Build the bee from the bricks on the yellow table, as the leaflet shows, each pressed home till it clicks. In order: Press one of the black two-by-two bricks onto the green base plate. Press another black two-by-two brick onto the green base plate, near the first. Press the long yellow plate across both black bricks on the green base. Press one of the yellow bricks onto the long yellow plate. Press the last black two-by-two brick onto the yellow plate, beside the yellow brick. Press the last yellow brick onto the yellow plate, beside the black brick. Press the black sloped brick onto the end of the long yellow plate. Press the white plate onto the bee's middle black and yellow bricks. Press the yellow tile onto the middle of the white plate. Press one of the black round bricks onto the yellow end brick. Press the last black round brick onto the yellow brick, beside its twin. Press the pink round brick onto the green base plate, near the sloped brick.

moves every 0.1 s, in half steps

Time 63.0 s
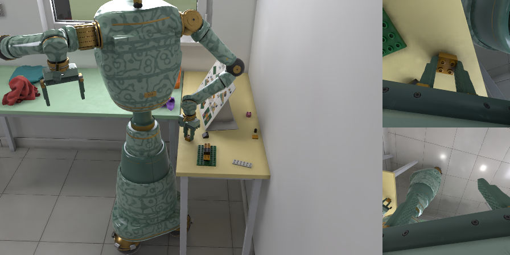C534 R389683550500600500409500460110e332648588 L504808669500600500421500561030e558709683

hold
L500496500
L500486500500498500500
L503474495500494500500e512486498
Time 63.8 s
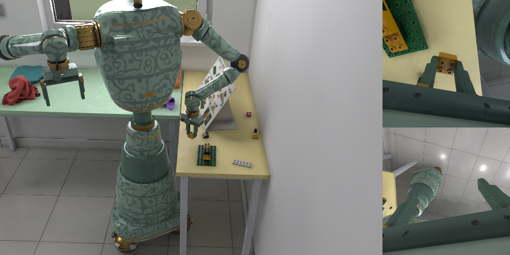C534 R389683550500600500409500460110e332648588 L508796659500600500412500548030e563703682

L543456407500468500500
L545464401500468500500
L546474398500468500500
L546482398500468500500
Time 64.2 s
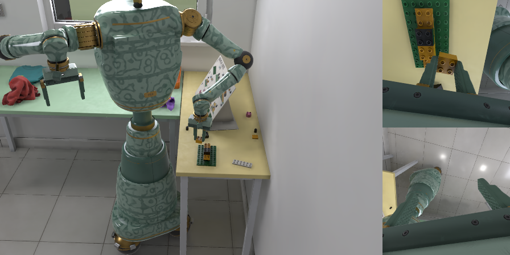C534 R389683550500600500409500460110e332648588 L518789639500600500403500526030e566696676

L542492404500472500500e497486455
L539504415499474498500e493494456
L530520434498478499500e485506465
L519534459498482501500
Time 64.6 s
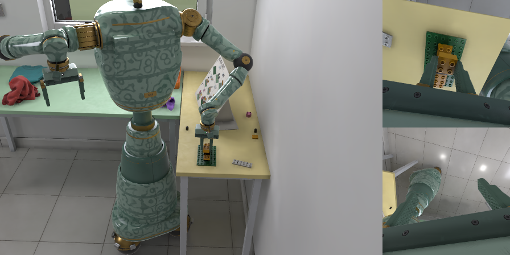C534 R389683549500600500409500460110e332648588 L525791623500600500400500509030e565695667

L507536483
L501530498
L501518502
hold
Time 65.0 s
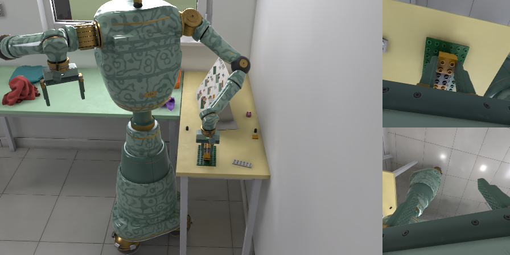C534 R389683550500600500409500460110e332648588 L525797622499600500400499506030e562698666

hold
hold
L500502506
L502504512502500499500
L501506510
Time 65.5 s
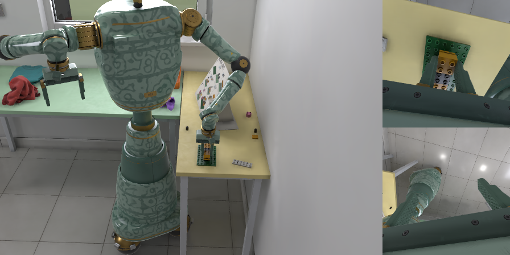C534 R389683550500600500409500460110e332648588 L526797623500600500400500506030e562699666

L499506504
L498506501
L500506500
L501506502
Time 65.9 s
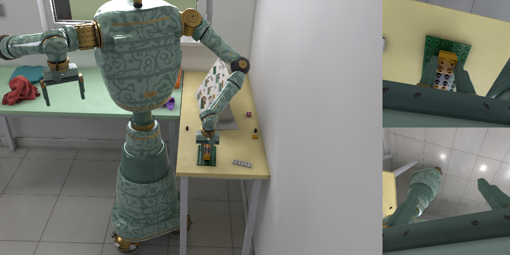C534 R389683550500600500409500460110e332648588 L526799623500600500400500506030e562699666

L501508502
L501512502
L501516502
L501522502
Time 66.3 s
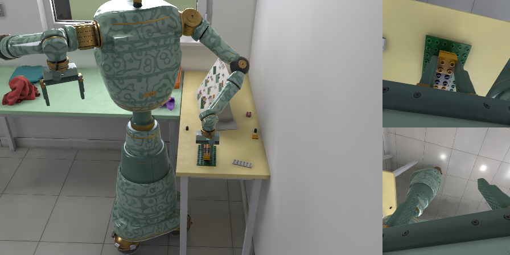C534 R389683550500600500409500460110e332648588 L526799623500600501400500506030e561699666

L501524502
L501524502
L501514502
L501508502
L501502502
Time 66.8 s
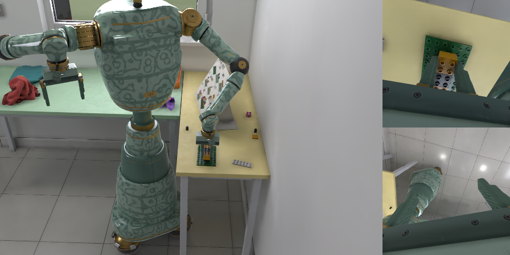C534 R389683550500600500409500460110e332648588 L526800623500600500400500506030e561700666

L501500502
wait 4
L501500502
hold
hold
hold
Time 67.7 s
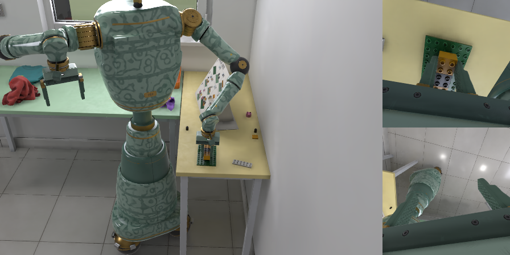C534 R389683550500600500409500460110e332648588 L526800623500600500400500506030e561700666

L500500500500500500512
hold
hold
hold
L498492501
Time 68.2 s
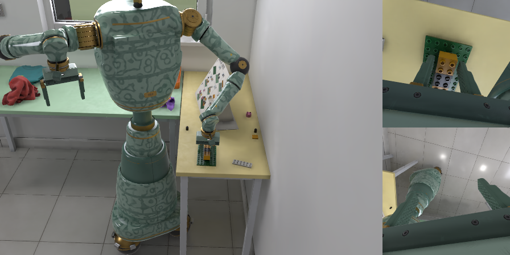C534 R389683550500600500409500460110e332648588 L526800623500600500400500506042e561700666

L498480501
L500466508500490500500
L503458522500472500500
L502460539500454500500
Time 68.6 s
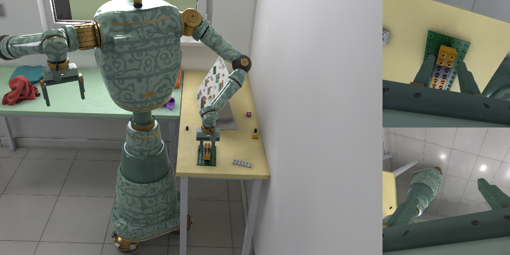C534 R389683550500600500409500460110e332648588 L526794625500600500400500498042e564697669

L500470556500442500500
L502482568500438500500
L503490572500436500500
L501496573500436500500
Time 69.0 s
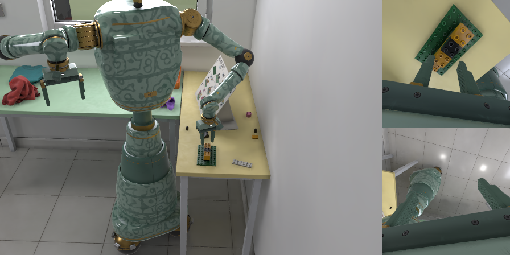C534 R389683550500600500409500460110e332648588 L526789638500600500410500456042e568695681

L501500573500436500500e510492553
L501502573500436500500
L501504573500436500500
L501506571500436500500
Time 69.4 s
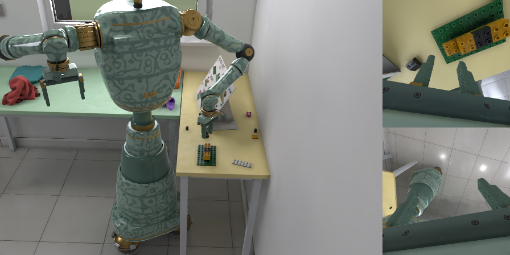C534 R389683550500600500409500460110e332648588 L526789653500600500439499420042e570693692

L501510573500436500500
L501514571500436500500
L501518571500438500500
L502520566500440500500
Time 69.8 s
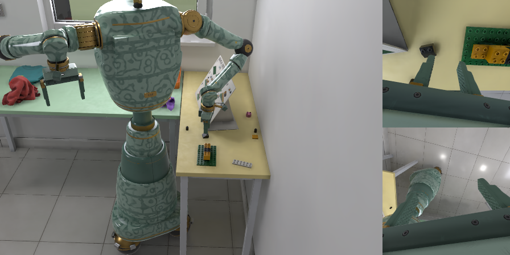C534 R389683550500600500409500460110e332648588 L527792667500600500481500402042e569692703

L501524558500444500500
L500526542500454500500
L499526525502466499500
L499520511500478500500
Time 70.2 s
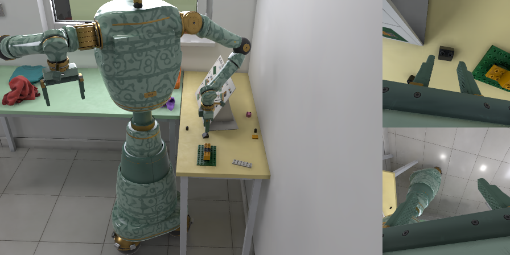C534 R389683550500600500409500460110e332648588 L527797677500600500515500401042e567693708

L499510504
L499502502500498500500
hold
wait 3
L502498499
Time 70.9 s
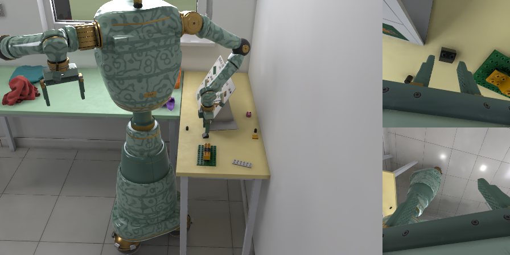C534 R389683550500600500409500460110e332648588 L527799677500600500519500402042e567694708

hold
hold
hold
L499514498e489514505
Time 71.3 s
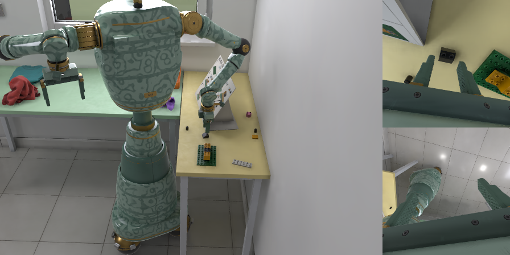C534 R389683550500600500409500460110e332648588 L527799677500600500519500402042e567693708

L499528496e482524510
L498536499e480530508
L500536500e480528508
L500530500e483522507
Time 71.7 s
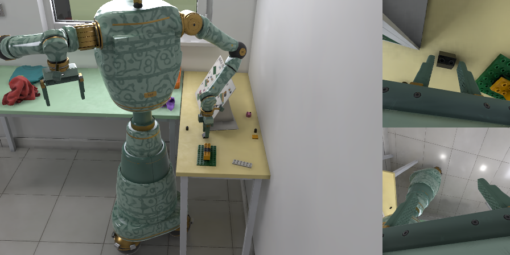C534 R389683550500600500409500460110e332648588 L527805676500600500519500402042e563699710

L501520502500500500460e487516506
L499510502500500500460
L500504500500500500466
hold
L500500500500502500500
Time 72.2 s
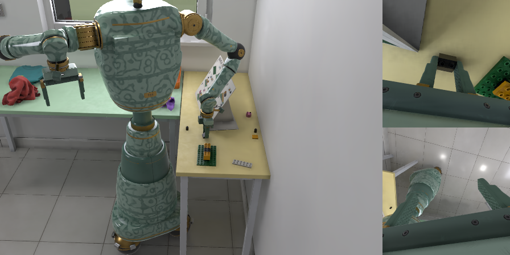C534 R389683550500600500409500460110e332648588 L527808676500600500519500402030e562701711

L500492500500514500500
L501480496500528500500
L500470487500542500500
L500466479500554500500
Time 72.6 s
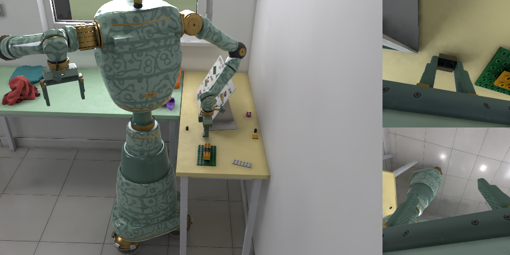C534 R389683550500600500409500460110e332648588 L527804675500600500500500400030e563699710

L501468475500560500500
L501472470500562500500
L500474466500560500500
L500476466500560500500
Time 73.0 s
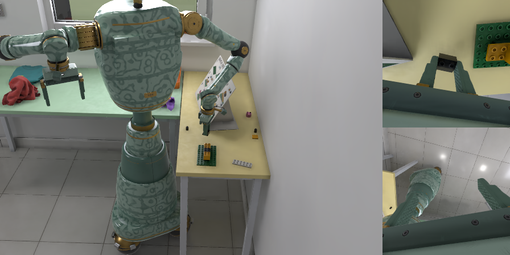C534 R389683550500600500409500460110e332648588 L527798669500600500458500409030e566696707

L499478463500562500500
L501482462500562500500e509494468
L500482460500560500500
L500484460501560502500
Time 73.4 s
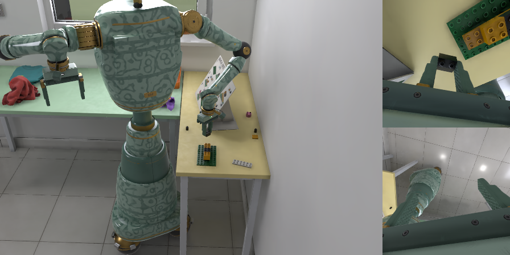C534 R389683550500600500409500460110e332648588 L527794662500600499423500436030e568695701

L500486460501560502500
L500490460500560500500
L500494460500560500500
L500498460500560500500
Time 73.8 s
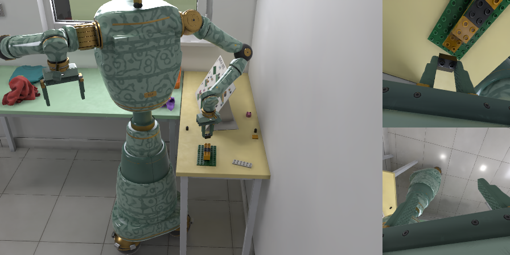C534 R389683550500600500409500460110e332648588 L527792654500600500405500469030e568695695

L501510468500556500500
L499522477500546500500
L500526487500526500500
L501522498500510500500
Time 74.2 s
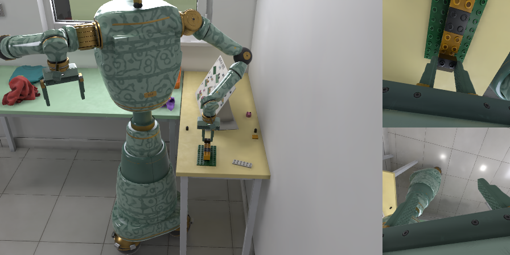C534 R389683550500600500409500460110e332648588 L527796648500600500400500506030e567698689

L499514502
hold
L500500500
hold
L501500498
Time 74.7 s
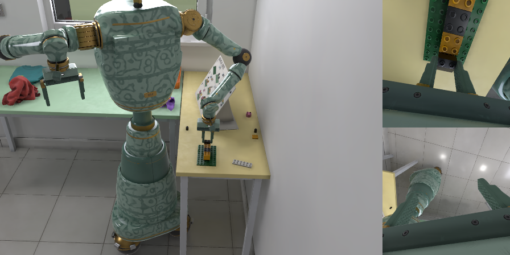C534 R389683550500600500409500460110e332648588 L527798648500600500400500507030e566699689

L500502494
L501504489
L501504491
hold
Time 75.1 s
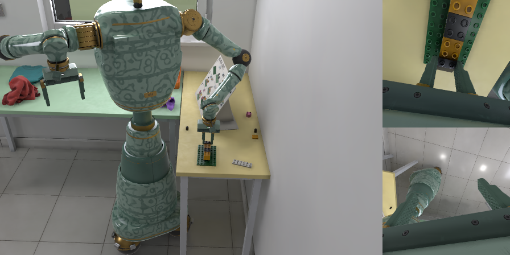C534 R389683550500600500409500460110e332648588 L528798646500600500400500507030e566699688

L498502501
L498504501
L500508500
L500508500
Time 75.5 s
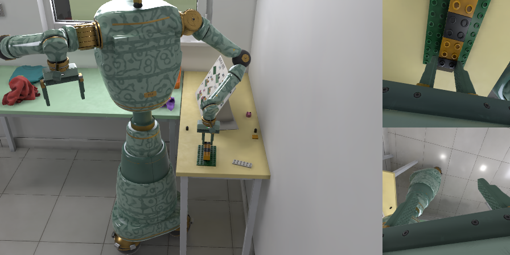C534 R389683550500600500409500460110e332648588 L527799646500600500400500507030e566700688

L501510502
L501516502
L501518502
L501518502
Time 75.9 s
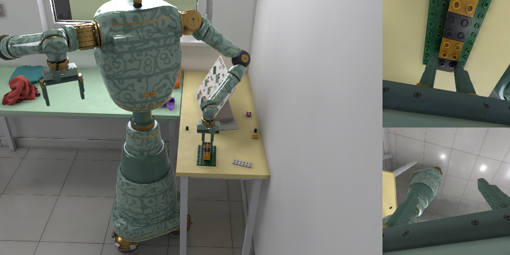C534 R389683550500600500409500460110e332648588 L527800646500600500400500507030e565700687

hold
hold
L501510502
L501504502
L501502502
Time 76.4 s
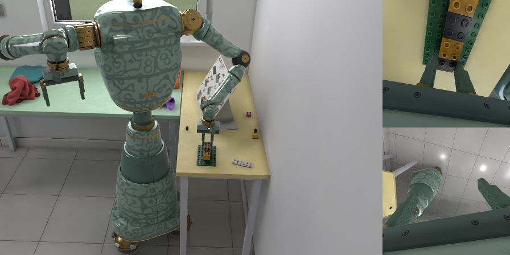C534 R389683550500600500409500460110e332648588 L527800646500600500400500507030e565700688

hold
hold
L500500500500500500500
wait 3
L500500500500500500512
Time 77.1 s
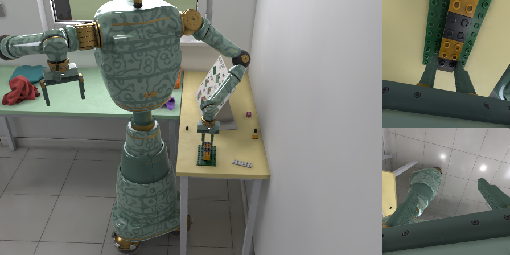C534 R389683550500600500409500460110e332648588 L527800646500600500400500507030e565700688

hold
hold
hold
L501494502
L501484502
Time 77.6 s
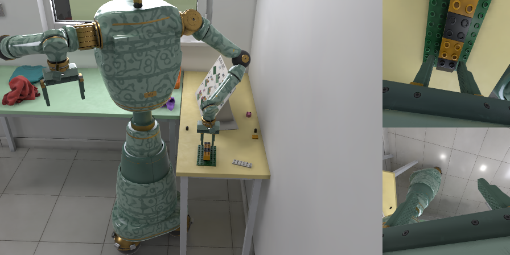C534 R389683550500600500409500460110e332648588 L527800646500600500400500507042e565700688

L506472498500500500540
L514460491500504500540
L532456480500508500540
L558466463500510500528
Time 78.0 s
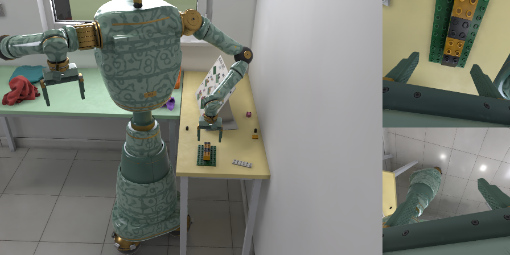C534 R389683550500600500409500460110e332648588 L531792645500600499400500509097e568696689

L577482451500514500500
L587496444500516500500
L589506443502516499500
L589514443502516499500
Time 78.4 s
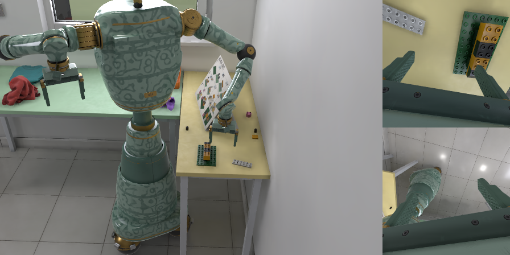C534 R389683550500600500409500460110e332648588 L548791634500600500402500520110e570691685

L586518445500516500500
L579524451500514500500
L565528459500512500500
L551530468498510499500
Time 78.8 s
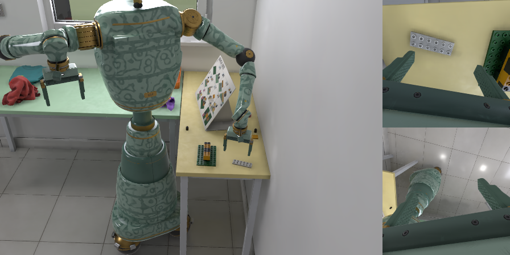C534 R389683550500600500409500460110e332648588 L564795623499600501404499530110e568694677

L535528477498508499500
L521528487499506498500
L509522495499506498500
hold
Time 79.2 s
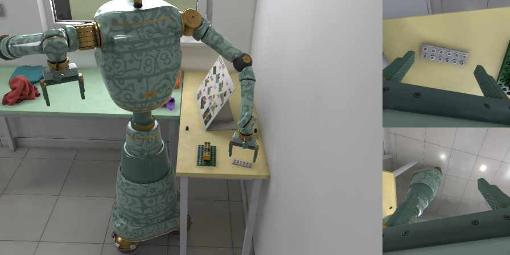C534 R389683550500600500409500460110e332648588 L569801620500600500406500534110e565698673

L501502502500500500500
hold
hold
L501510498500498500500
